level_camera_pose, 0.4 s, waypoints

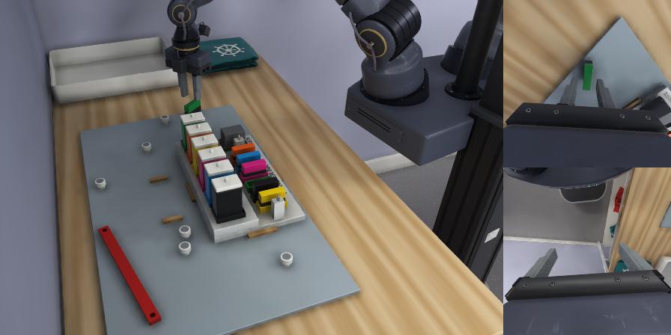R 327 262 1292, 0 100 0, -87 0 -50, 110. L -160 566 1101, 1 100 0, 85 0 -52, 32. Base. Camera 644, 0 59 81, 100 0 0
R582565573500600500413500450110 L460642525501600500585500448032 B500500500

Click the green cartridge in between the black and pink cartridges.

L460648525500600500585500448032
